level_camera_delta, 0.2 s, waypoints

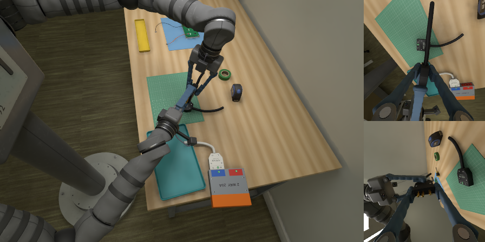R 47 584 452, 43 14 89, -19 98 -6, 54. L 69 587 486, -20 98 -9, 88 14 -45, 19. Camera 1561, 4 86 51, 100 -4 0

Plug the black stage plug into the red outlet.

R501500500500501500490 L500500500500500500481
